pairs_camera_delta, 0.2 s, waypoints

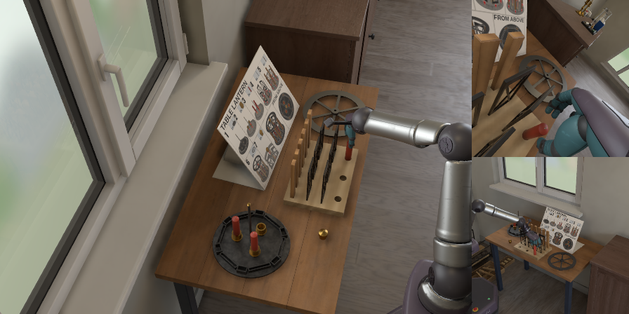R 382 -62 1989, 6 64 76, 4 -76 64, 43, tips 15 18 125, 24 76 125, 6 75 125, -10 40 66, -22 39 60. Base. Camera 1631, -5 -64 -77

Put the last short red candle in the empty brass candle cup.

position x=+0 y=+2 z=+2 rotation rx=+0.1 ry=+0.0 rz=+0.0 thumb thumb_x=+0 thumb_y=+0 thumb_z=+0 middle middle_x=+0 middle_y=+0 middle_z=+0 ring ring_x=+0 ring_y=+0 ring_z=+0 little little_x=+0 little_y=+0 little_z=+0 | base forward=+0 left=+0 turn_left=+0.0
